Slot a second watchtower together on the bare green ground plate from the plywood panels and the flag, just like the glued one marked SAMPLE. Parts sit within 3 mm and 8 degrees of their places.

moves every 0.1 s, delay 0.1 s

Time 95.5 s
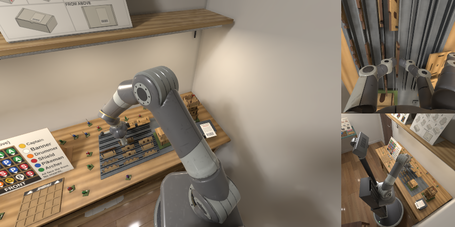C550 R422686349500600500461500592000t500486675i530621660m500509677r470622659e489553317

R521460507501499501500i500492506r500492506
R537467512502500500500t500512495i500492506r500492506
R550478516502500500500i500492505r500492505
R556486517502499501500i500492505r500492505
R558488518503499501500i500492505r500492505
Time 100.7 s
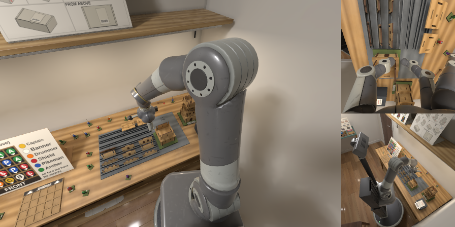C550 R464661361496600508459491591015t500480676i530624657m500517678r470626656e519531300

R445514477r500502498e472515516
R445514477499500500500e469516512
R445514477498500500500
R445514477498500500500
R446514478
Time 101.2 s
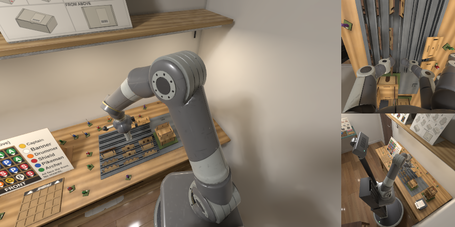C550 R430669347499600504460496591015t500480676i530624657m500517678r470622659e501540309

R447513478499501500500
R448513478498501500500
R455514481
R465513485
R478513491500500501500
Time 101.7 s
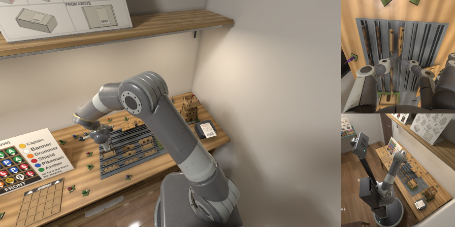C550 R402677334501600501461500592015t500480676i530624657m500517678r470622659e481554310

R489513495
R496509499
hold
hold
hold
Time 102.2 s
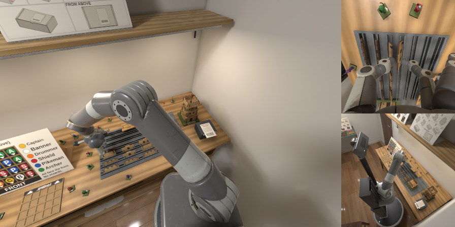C550 R395683332500600501461500592015t500480676i530624657m500517678r470622659e475559310

hold
R500503501
R499506503499499500500
R498507505
R498505506
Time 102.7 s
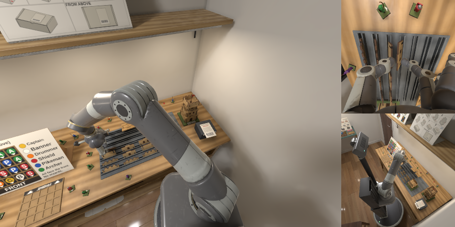C550 R395684332500600500460500592015t500480676i530624657m500517678r470622659e474560311

R498503506
R497500507
R497500508
R498502508
R498505505
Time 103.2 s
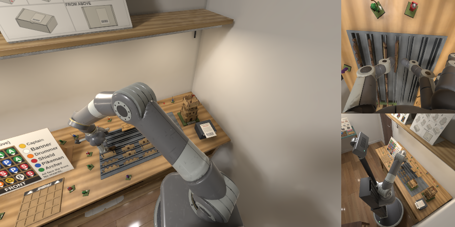C550 R393686336500600500460500592015t500480676i530624657m500517678r470622659e473563313

R499507502
R500507500
R500507500
R501505498
R501502497t500505500m500497501r500502498
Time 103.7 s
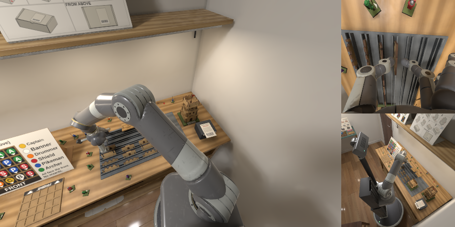C550 R393689338500600500460500592015t500480676i530624657m500517678r470622659e472566314

R501500497m500496501
R502500497t500506500m500496500
Rt500506500m500494500
Rt500506500m500494500r500503497
Rt500506500m500495500
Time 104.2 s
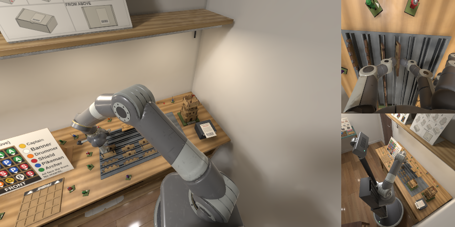C550 R393690336500600500460500592005t500485676i530624657m500513678r470621660e472565313

Rt500503498m500495497
R500498500t500507496i500496503m500487493r500500499
R500489500t500512493i500493506m500480489r500496503
R502477500500501500500t500513494i500493506m500480490r500493505
R514466503501507500500i500492506r500494504
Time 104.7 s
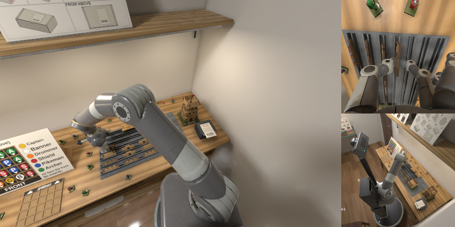C550 R393688336500600500460500592000t500488676i530621660m500511678r470617664e473564313

R528462506502514499500i500492506m500480491r500497502
R542467509502521499500i500492506r500499500
R551475511502526499500i500492505
R554479512502527498500i500492505
R555480513503527498500
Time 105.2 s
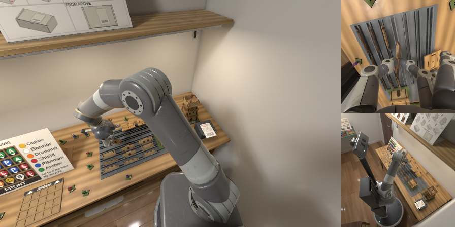C550 R408672339501600503485497599000t500488675i530611668m500511678r470605672e486547306

R555480512503528498500i500493504r500505497
R555480513502528498500
R555480513502528498500
R555481512502528498500
R555481512503528498500i500498501
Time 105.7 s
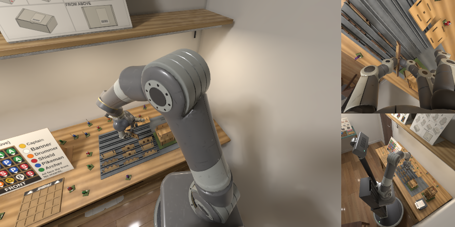C550 R441659347505600507542492590000t500488675i530600674m500511678r470607671e503533296

R554480513503527497500
R553481513502527497500
R552484512502526498500
R544497510502522498500
R533509508502517498500
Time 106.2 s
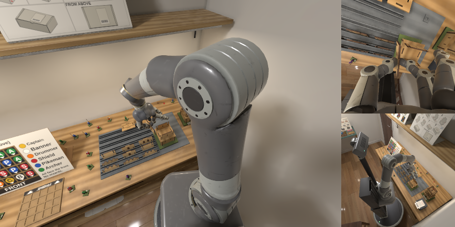C550 R471649354511599507581487557000t500488675i530599675m500511678r470608671e517526286

R517517505501509498500
R506518502500503499500
R502511501
hold
hold
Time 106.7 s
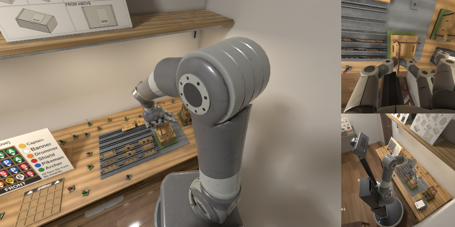C550 R480655356514599506589485542000t500488675i530599675m500511678r470608671e517527288

hold
hold
R500501500500500501500
R500502501499500502500
R501503501499500502500
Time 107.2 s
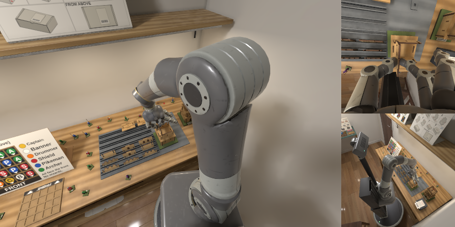C550 R480656356513599506590486542000t500488675i530599675m500511678r470608671e517527288

R501504500
R500505500
R500506500
R500506500
R500505500
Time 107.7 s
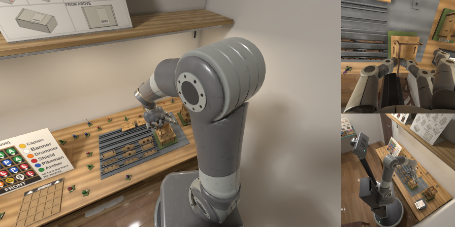C550 R480659356512599505590487542000t500488675i530599675m500511678r470608671e516528290

R500505499
R500506499
R500505500
R500505501
R500505500
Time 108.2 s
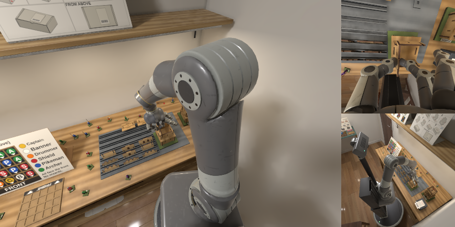C550 R480662356512599506590487542000t500488675i530599675m500511678r470608671e515528291

R500506500
R500506500
R500505500
R500505500
R500505500
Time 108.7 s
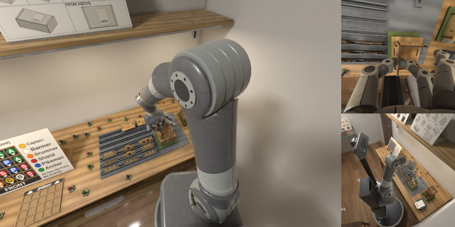C550 R480665356511599506590487542000t500488675i530599675m500511678r470608671e514529293

R500505500
R501506500
R501506500
R500505500
R500505500
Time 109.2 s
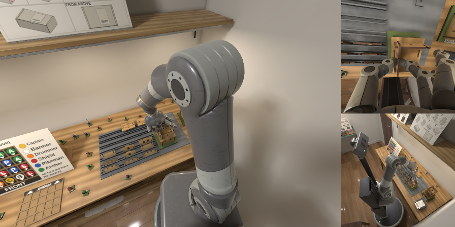C550 R480668356511599506590487542000t500488675i530599675m500511678r470608671e512530295

R500506499
R500505500
R500504500
hold
hold
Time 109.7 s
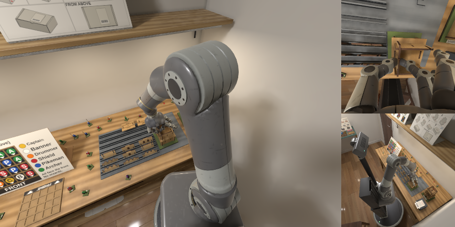C550 R480671356511599506590487542000t500488675i530599675m500511678r470608671e511531296

hold
Rt500508497i500499500m500488495
Rt500501499i500499500m500498499
Rt500499500i500501500m500501500
Rt500497500i500501500m500502500
Rt500496500m500503500
Rt500494500i500504498m500505500r500503498
Rt500494500i500514492m500505500r500508494
Rt500496500i500515491m500503500r500511492
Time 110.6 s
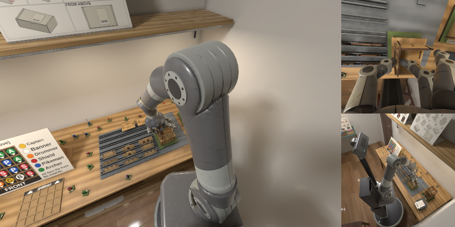C550 R480671356511599506590487542008t500484676i530599675m500515678r470608670e511531296

Ri500511492r500508494
Ri500506495
Ri500505496r500505496
Ri500508494r500505495
R500495500r500505495
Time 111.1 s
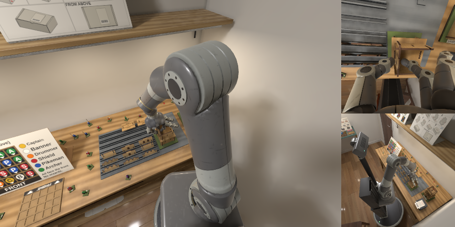C550 R480671356511599506590487542014t500480676i530611668m500518678r470618663e511531296

R500486500i500505496r500505496
R499477500500497500500i500505496r500503497
R495469499499490500500i500506495
R491472498498483501500i500506495r500505496
R487487498498478501500r500503497
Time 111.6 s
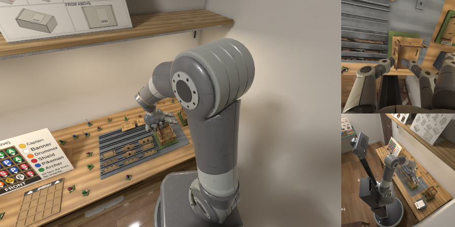C550 R479663356511599506588487546014t500480676i530620661m500518678r470619662e515528291

R485502498498475500500
R485511498497474500500r500505496
R485514497497474501500r500507494
R485515497498473502500
R485516497498473501500
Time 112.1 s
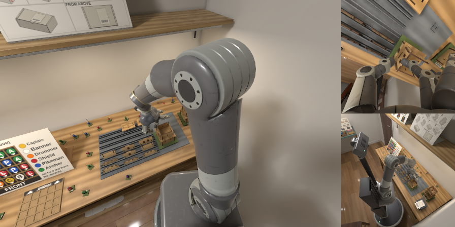C550 R471662355507600506554492583014t500480676i530625657m500518678r470620661e515529293

R485517498498474501500r500503497e497507517
R485517498498474501500r500503497
R486516498497475501500
R485516497497475502500
R486517497498475502500
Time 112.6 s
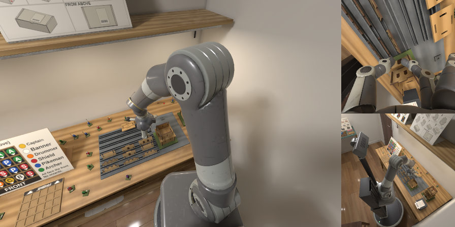C550 R462671353503600503506496600014t500480676i530625657m500518678r470622659e511533302

R487516498498476501500
R488515498498480501500
R491514498499485501500
R495514499500490501500
R498512500500495501500
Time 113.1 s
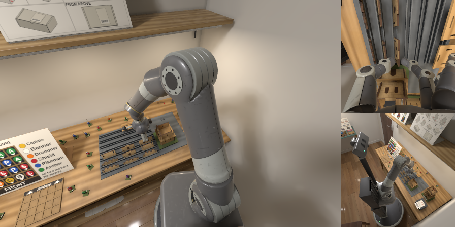C550 R455680352500600500464500593014t500480676i530625657m500518678r470622659e509538310

R499506500
hold
hold
hold
R501507500
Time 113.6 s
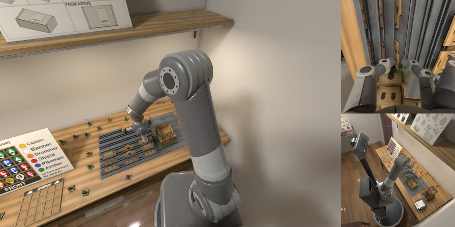C550 R454683352500600500460500592014t500480676i530625657m500518678r470622659e507540313

R501514500
R500516500
R500513500
R501507498
R502502496500500500500t500504500m500496500r500503497
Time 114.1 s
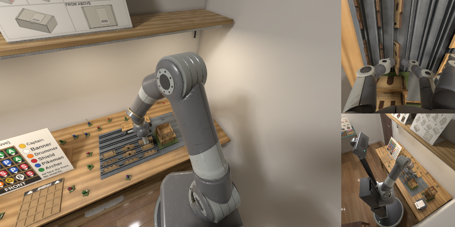C550 R455689352500600500460500592014t500480676i530625657m500518678r470622659e505543316

R502499495m500495500
R502499496t500504500m500495500
Rt500504500m500495500r500503497
Rt500504500m500495500
Rt500504500m500495500
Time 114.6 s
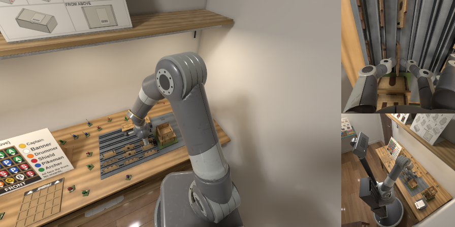C550 R455690350500600500460500592005t500484676i530625657m500512678r470621660e505542315

Rt500501499m500497498
R500498500t500506497i500497502m500489495r500501499
R500489500t500511495i500493506m500482491r500497502
R500476500t500512495i500493506m500481491r500494505
R501462500500501500500t500513495i500492506m500481491r500493505
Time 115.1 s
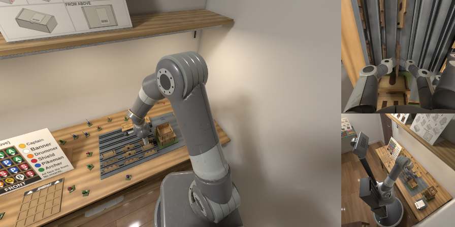C550 R456688350500600500460500592000t500486675i530622659m500509678r470618662e506541314

R503451501500503500500i500492506r500495504
R506444502500506500500i500492506r500496503
R510443503500510499500t500512495i500492505r500494504
R517451505500517499500i500492505r500497502
R522462507501524499500i500492505
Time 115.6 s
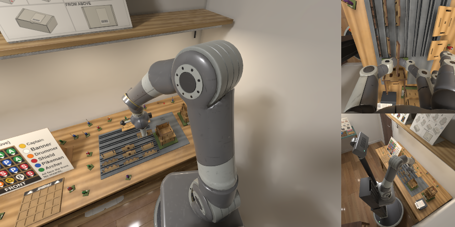C550 R458661351500600501469499595000t500487675i530610668m500509678r470609669e516530298

R526479509501527499500i500492505r500499501
R527493509501527499500
R527500510501527499500i500497502r500499500
R526501509501528499500
R526501509502528499500
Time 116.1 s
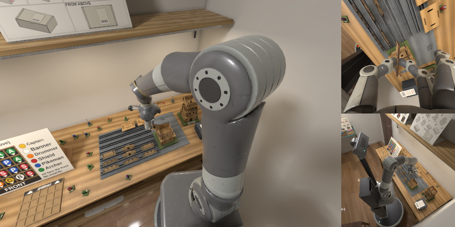C550 R472650355502600503519497598000t500487675i530600675m500509678r470606672e522526289

R526501509502527499500i500501499r500505497
R526501509502527499500
R526501509502527499500
R526501508501526499500i500498500
R525502508501525499500
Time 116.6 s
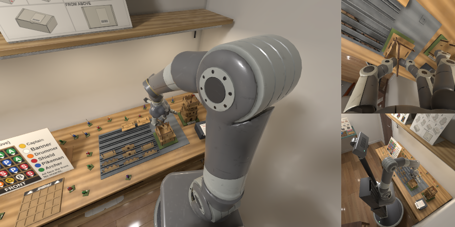C550 R485651360505600505562494578000t500487675i530601674m500509678r470606672e525526287

R522503508502522499500i500496502
R518505506502518499500i500496502
R511509504501512499500
R505512502500506500500
R502508501500502500500
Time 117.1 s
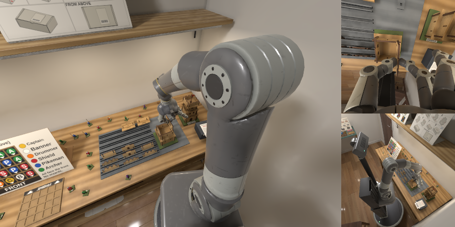C550 R497653364508600504589491544000t500487675i530596676m500509678r470608670e525526289

R501502500
hold
hold
hold
R500501500500500499500
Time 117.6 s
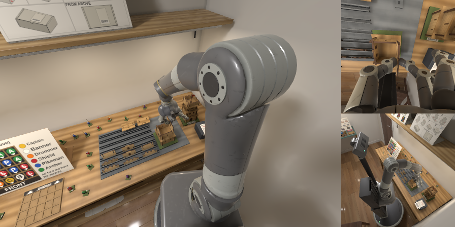C550 R498656364508600504590491542000t500487675i530595676m500509678r470608670e525526290

R500502501
R500503501
R500503500
R501504500
R500505500
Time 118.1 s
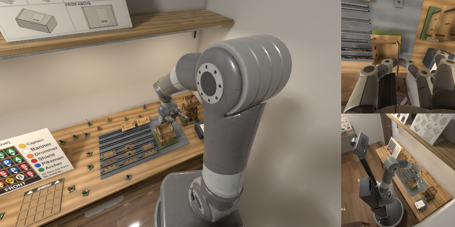C550 R498657365509600504590490542000t500487675i530595676m500509678r470608670e524527291

R500506500
R500506500
R500505500
R500505500
R500506499
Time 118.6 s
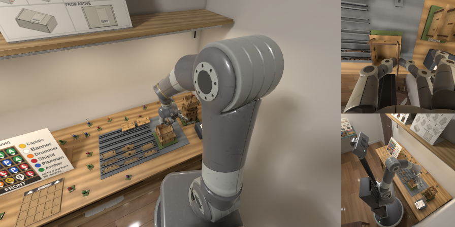C550 R498660365509600504590490542000t500487675i530595676m500509678r470608670e524527293

R501506499
R501505500
R500505500
R500505500
R500505500
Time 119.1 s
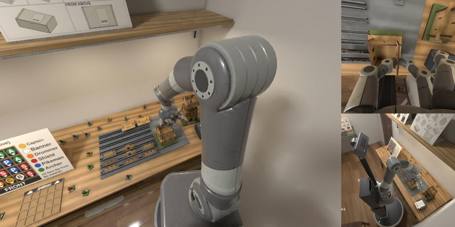C550 R498663364509600504590490542000t500487675i530595676m500509678r470608670e523528295

R500506500
R500506500
R500505500
R500505500
R500505500
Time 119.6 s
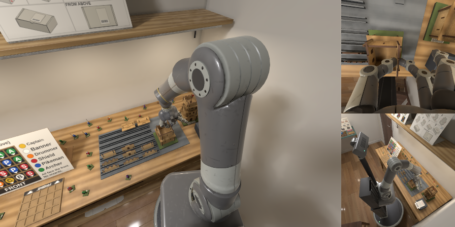C550 R498667364509600504590490542000t500487675i530595676m500509678r470608670e522529297

R500505500
R500506500
R500506500
R500505500
R500504500
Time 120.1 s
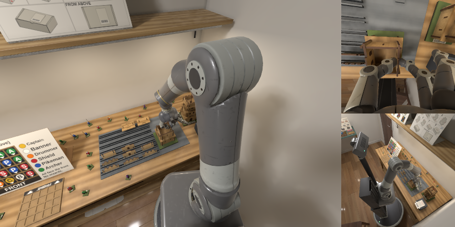C550 R498670365509600504590490542000t500487675i530595676m500509678r470608670e521530299

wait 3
Rt500507497m500489495
Rt500501499m500498499
Rt500499500m500501500
Rt500497500m500502500
Rt500496500m500503500
Rt500494500i500505497m500506500r500503498
Ri500516491r500508494
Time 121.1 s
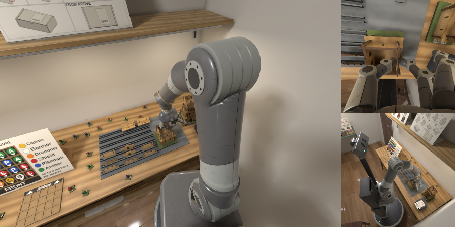C550 R498671365509600504590490542006t500484675i530595676m500513678r470608670e521530300

Rt500497500i500520489r500511492
Ri500519488m500502500r500510492
Ri500514489r500506495
Ri500506495r500505496
Rr500505496
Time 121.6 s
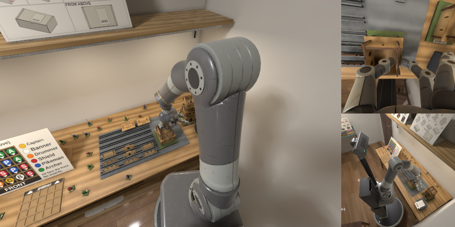C550 R498671365509600504590490542015t500480675i530616664m500518678r470616665e521530300

R500495500i500505496
R500486500i500505496r500505496
R499475501i500505496r500505495
R495463503499500500500i500504496r500504496
R486464510498501500500t500493500m500508500r500504496
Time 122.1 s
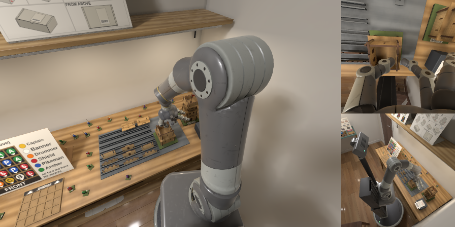C550 R497662365509600504590490542015t500480675i530623659m500518678r470621660e522528296

R472485520495501499500t500484500m500516500
R460508528493501499500t500477500m500523500
R455523532493501499500t500473500m500526500
R457528530494501499500t500477500m500522500
R458529529494501500500
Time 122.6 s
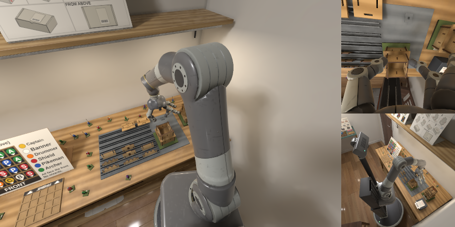C550 R482660376510599495591493541056t500460676i530625657m500539678r470621660e515535307

R458530530494501500500e474543545
R457530530494501500500m500502500e474548542
R459529528495501500500e473550536
R462527526495501500500e475552531
R465525524496501500500
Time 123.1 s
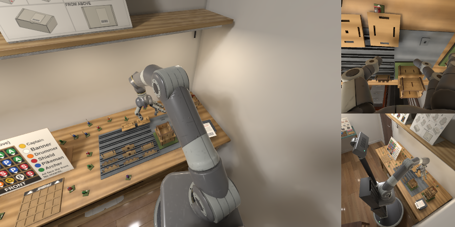C550 R456677393512598481592497539085t500445676i530625657m500553678r470621660e499561332

R470524521497501500500
R475523518497501500500
R484520511498500501500
R494517504
R499508501
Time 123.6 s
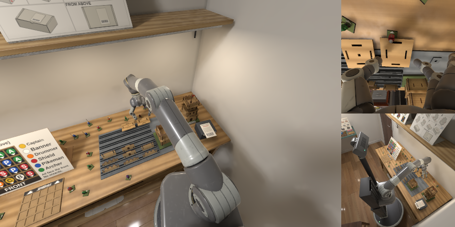C550 R443689402512596475592499539085t500445676i530625657m500553678r470621660e488589342

hold
R500500501
hold
R501501500
R501505499500501500500
R501509498
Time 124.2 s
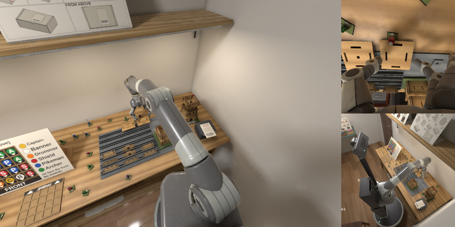C550 R442691402511596475592499538085t500445676i530625657m500553678r470621660e487590343

R501511497
R501510498500501501500
hold
R501502500500500500500
hold
